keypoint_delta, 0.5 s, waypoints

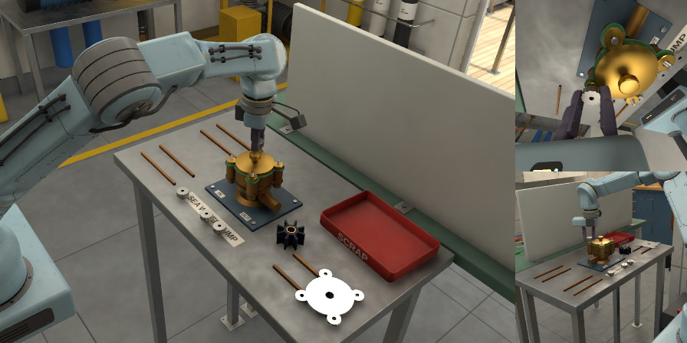R 22 601 890, 0 100 0, -29 0 -96, 25. Base. Camera 717, 3 60 80, 100 -4 0

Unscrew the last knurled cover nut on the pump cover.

R501499499498500517504500485
